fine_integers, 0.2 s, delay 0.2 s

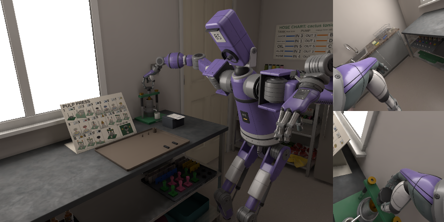R 251 -786 257, 0 0 -100, 70 -72 0, 43, tips 14 17 124, 24 75 125, 6 76 125, -10 43 56. L 329 452 322, 0 0 -100, -100 -9 0, 96, tips 15 12 123, 21 -106 124, 4 -106 125, -13 -107 122. Base. Camera 980 881 611, -44 -85 -29, -88 47 -3
25066,-78552,25745,29073,11839,33,4308,1447,1722,12439,2428,7505,12533,649,7553,12548,-990,4317,5599,32883,45234,32153,23142,-21231,7,9600,1509,1199,12309,2107,-10568,12423,400,-10622,12529,-1252,-10689,12155,0,0,0

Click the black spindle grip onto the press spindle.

25028,-78547,24439,29085,11844,51,2829,1981,6402,10551,2157,4958,11824,567,5145,11696,-989,4325,5601,32892,45243,32148,23142,-21230,6,9600,1509,1199,12309,2106,-10567,12423,400,-10621,12529,-1252,-10689,12155,17,-6,6
